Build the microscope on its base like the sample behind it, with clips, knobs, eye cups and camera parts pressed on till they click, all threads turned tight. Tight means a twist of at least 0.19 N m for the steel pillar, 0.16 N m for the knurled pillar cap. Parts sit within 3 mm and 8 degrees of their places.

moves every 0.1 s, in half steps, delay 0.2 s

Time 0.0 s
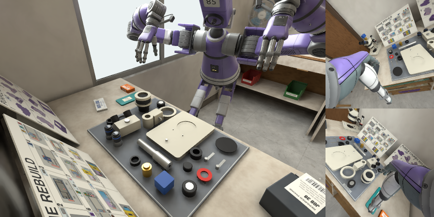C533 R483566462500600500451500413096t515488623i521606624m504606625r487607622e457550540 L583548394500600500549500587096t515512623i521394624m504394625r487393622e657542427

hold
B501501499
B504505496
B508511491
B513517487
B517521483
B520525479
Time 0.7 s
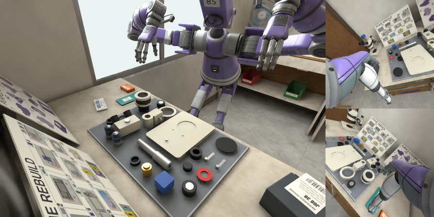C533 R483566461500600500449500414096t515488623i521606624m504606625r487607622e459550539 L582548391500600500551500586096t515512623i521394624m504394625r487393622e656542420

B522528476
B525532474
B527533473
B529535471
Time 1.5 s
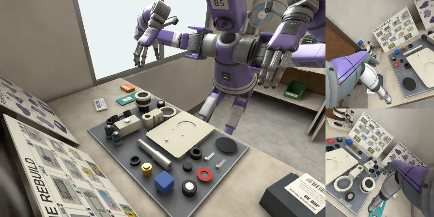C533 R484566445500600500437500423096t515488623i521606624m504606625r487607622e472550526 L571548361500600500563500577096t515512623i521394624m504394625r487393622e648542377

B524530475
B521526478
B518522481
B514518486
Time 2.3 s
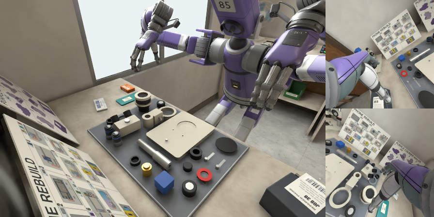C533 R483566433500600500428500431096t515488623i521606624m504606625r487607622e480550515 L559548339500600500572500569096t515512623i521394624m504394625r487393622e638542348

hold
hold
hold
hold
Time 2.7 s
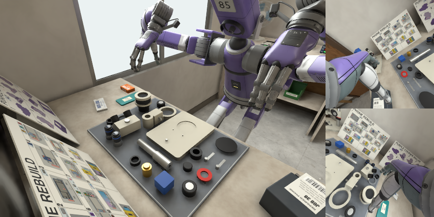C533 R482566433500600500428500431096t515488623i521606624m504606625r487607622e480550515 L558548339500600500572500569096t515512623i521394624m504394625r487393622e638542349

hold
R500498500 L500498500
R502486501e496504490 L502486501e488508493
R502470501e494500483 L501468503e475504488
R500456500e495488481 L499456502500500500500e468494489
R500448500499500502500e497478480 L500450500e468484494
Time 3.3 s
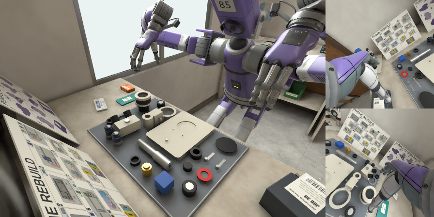C533 R483563433500600500428500431096t515488623i521606624m504606625r487607622e479550513 L559546339500600500572500569096t515512623i521394624m504394625r487393622e635542347

R500446500e497476480 L500448500e467482496
R500456500e498476484 L500456500e471480497
R498462499e501474487 L498460499e475480499
R498466499501500498500e501476492 L499466497e477484499
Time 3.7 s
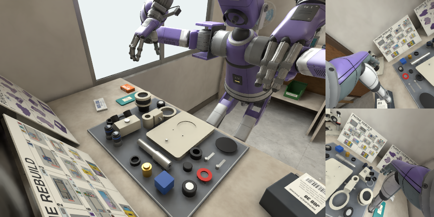C533 R483552433499600499428499431096t515488623i521606624m504606625r487607622e479545509 L559534339499600500572500569096t515512623i521394624m504394625r487393622e629538346

R500478500e501484492 L499480497e484490498
R500494500 Le490498498
hold
L500502500
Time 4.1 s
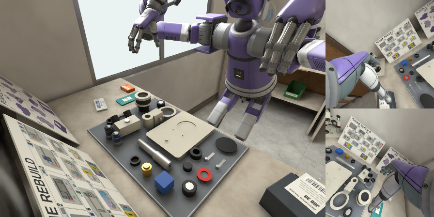C533 R483546433500600500428500431096t515488623i521606624m504606625r487607622e479542508 L558528339499600500572500569096t515512623i521394624m504394625r487393622e625536346

R500498500
hold
hold
R503500497499500497500
R509504493497498492500
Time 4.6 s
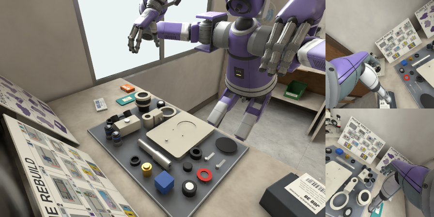C533 R482546433500600500428500431096t515488623i521606624m504606625r487607622e479542508 L558529339500600500572500569096t515512623i521394624m504394625r487393622e625536346

R518510488495496485500
R526512482491496479500
R535512477488496471500e500512511
R546514475484494464500e502512516
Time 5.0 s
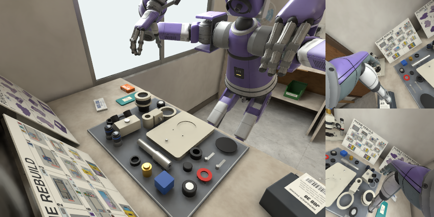C533 R487548430510599495429504429096t515488623i521606624m504606625r487607622e479544507 L558529339500600500572500569096t515512623i521394624m504394625r487393622e625536346

R555510475482496454500e503516514
R562504473481498445500e503520514
R569494473480500436500e504522512
R572482475479502427500e505526515
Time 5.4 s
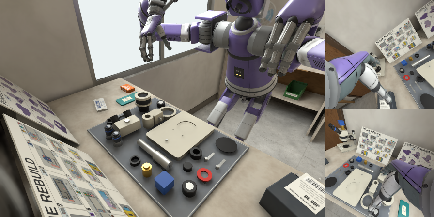C533 R500550424543589484435518426096t515488623i521606624m504606625r487607622e480547510 L558529339500600500572500569096t515512623i521394624m504394625r487393622e625536346

R569466478480506419500e506524522
R562448479483510407500e508524524
R550430481485514397500e509524521
R528416483490516390500e509524525
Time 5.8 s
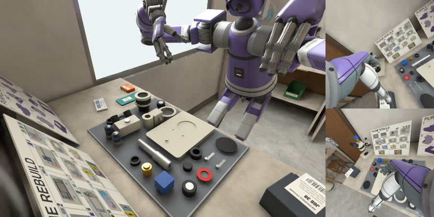C533 R516541419584546471451542424096t515488623i521606624m504606625r487607622e481552514 L558529339500600500572500569096t515512623i521394624m504394625r487393622e625536346

R499406487495518382500e511524526
R467402487498522374500e513524527
R430412487502524370500e514522529
R396426487508524361500e514522529
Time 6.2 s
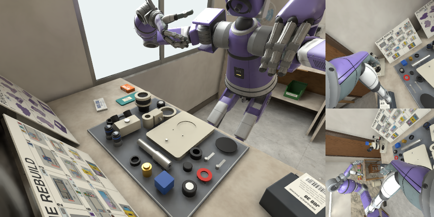C533 R517518415584466458490566426096t515488623i521606624m504606625r487607622e483557519 L558529339500600500572500569096t515512623i521394624m504394625r487393622e625536346

R370454487512522354500e515520527
R364484489516516356500e513518520
R381508490515508364500e510516513
R407514489510502371500e505510509
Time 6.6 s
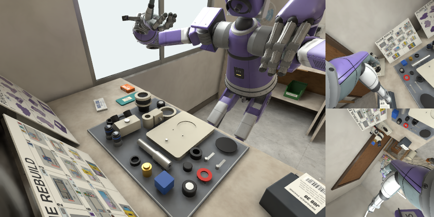C533 R489506412508418443546553429096t515488623i521606624m504606625r487607622e486561524 L558529339500600500572500569096t515512623i521394624m504394625r487393622e625536346

R436510492507498384500 L500500500
R464504494507496400500
R483502495507494410500
R500512496513492419500e496498490
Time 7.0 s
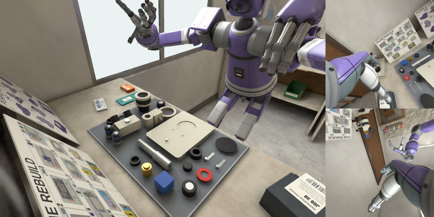C533 R471509410444446438573502432096t515488623i521606624m504606625r487607622e486562524 L558529339500600500572500569096t515512623i521394624m504394625r487393622e625536346

R517526494519488424500e496500490
R533538494524486428500e495498491
R539548498528486434500e496496494
R538562507535488434500e498496499
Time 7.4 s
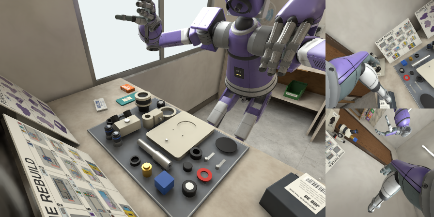C533 R473516408430493429569468435096t515488623i521606624m504606625r487607622e485562522 L558529339500600500572500569096t515512623i521394624m504394625r487393622e625536346

R523580518540494432500e502496505
R498600538548504429500e508494523
R473612558552514428500e514490536
R457616576555524427500e516486541
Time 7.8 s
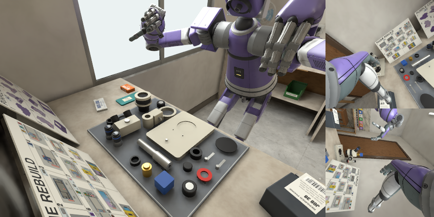C533 R478535412443547433552457426096t515488623i521606624m504606625r487607622e486561524 L558529339500600500572500569096t515512623i521394624m504394625r487393622e625536346

R455606586552530434500e518484542
R462590590547532441500e518482537
R474572587541530450500e516480534
R484556578537526456500e512480524
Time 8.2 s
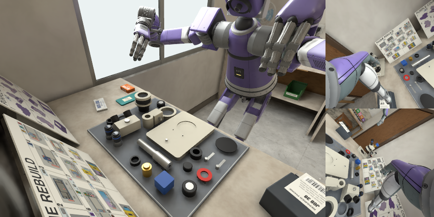C533 R471560432469590469515472405096t515488623i521606624m504606625r487607622e490558533 L558529339500600500572500569096t515512623i521394624m504394625r487393622e625536346

R493540566529520464500e511482522
R498528555524516473500e509486516
R500520543519514480500e506490511
R502510529512510485500
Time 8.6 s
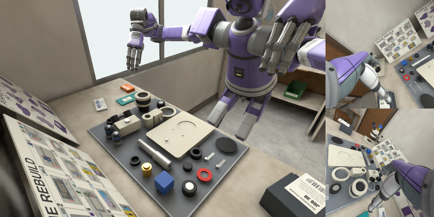C533 R470570448493600494494493400096t515488623i521606624m504606625r487607622e493554539 L558529339500600500572500569096t515512623i521394624m504394625r487393622e625537346

R500504515507504492500
R500502506
hold
hold
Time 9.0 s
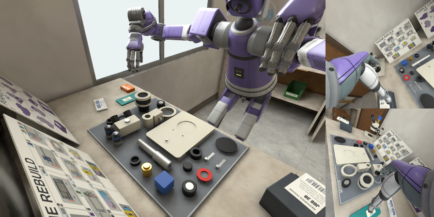C533 R470571452500600500489500401096t515488623i521606624m504606625r487607622e493553539 L558529339500600500572500569096t515512623i521394624m504394625r487393622e625536346

hold
Lr500503501
Li501500500m501500500r500525500
Li502500500m502500500r501555484
Li502500500r502558458
Lr502536446
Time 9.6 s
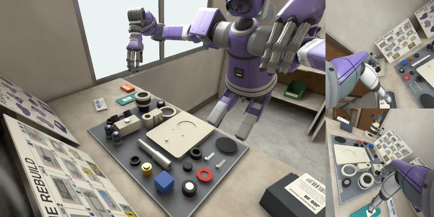C533 R470571452500600500489500401096t515488623i521606624m504606625r487607622e493553539 L558529339500600500572500569096t515512623i522395624m505394625r488423620e625536346

Lr501510465
Lr501501485
Lr501501496
L499502502500502500500t500497501i500504501m500503500
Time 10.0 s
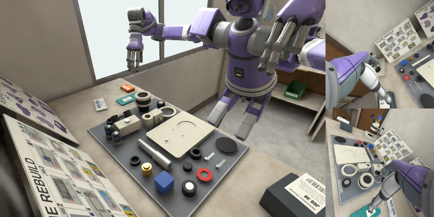C533 R470571452500600500489500401096t515488623i521606624m504606625r487607622e493553539 L558529339500600500572500569096t515512623i523394624m506394625r490459569e625536346

L500514506500506500500t500493502i500506502m500504501r500500498e517502500
L502530512500512500500t500472504i500516503m500514501r500500497e536504501
L501550520500522500500t500497501i500502500m500501500r499500500e551514503
L500566528500530500500t500485502i500507501m500508500r500500499e556524505
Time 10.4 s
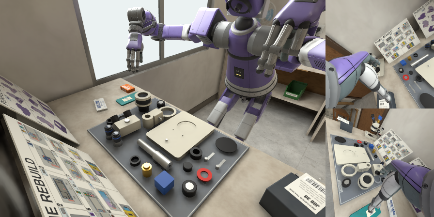C533 R470571452500600500489500401096t515488623i521606624m504606625r487607622e493552540 L558532340500600500575500566086t515502626i523402627m506400626r490460565e629537346

L499574530500532500500t500512497i501492498m500496499r500500501
L501576530502534501500r500500501
L500578532502534501500
L500578532500534500500t500505499i500498500
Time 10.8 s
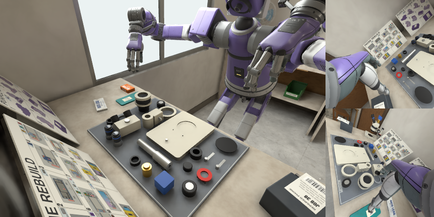C533 R470571452500600500489500401096t515488623i521606624m504606625r487607622e493552540 L558548347500600500589500546087t515502625i524401626m506401625r490460565e640544348

L500578532501536498500
L498578532503534499500
L498578532502534501500
L500578532500534500500
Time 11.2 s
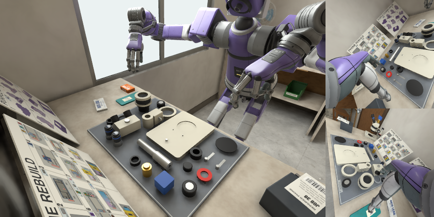C533 R470571452500600500489500401096t515488623i521606624m504606625r487607622e493552540 L558565354500600500598500521093t515507624i524399626m506399625r490460566e648550350

L501578530500534500500
L500578532500536500500
L500578532500536500500
L499576530500534500500
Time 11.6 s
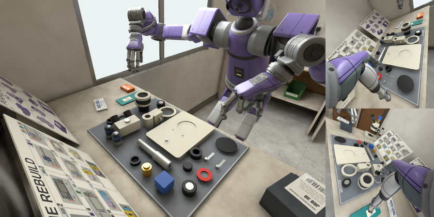C533 R470571452500600500489500401096t515488623i521606624m504606625r487607622e493552540 L558582361500600500600500494093t515507624i524399626m506399625r490460566e653555352

L499576530502534501500
L499572530502532501500
L499560523500528500500
L499552519500522500500
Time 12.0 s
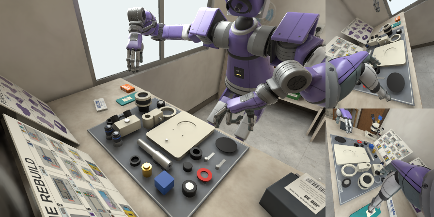C533 R470571452500600500489500401096t515488623i521606624m504606625r487607622e493552540 L558598367500600500595500470093t515507624i524399626m506399625r490460566e653560354

L499542513500512500500
L502532507
L501518503
hold
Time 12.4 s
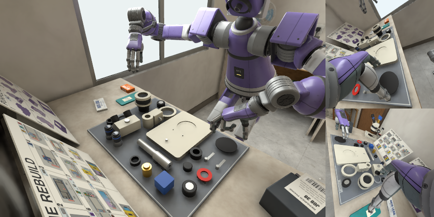C533 R470571452500600500489500401096t515488623i521606624m504606625r487607622e493552540 L558608370500600500592500460093t515507624i524399626m506399625r490460566e652564354

hold
L500500500
L500512500
L501526498
L501536498
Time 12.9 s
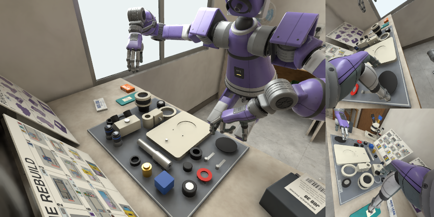C533 R470571452500600500489500401096t515488623i521606624m504606625r487607622e493552540 L558609370500600500592500460093t515507624i524399626m506399625r490460566e652565354

L500538500
L499534502
L500526500
L500514500
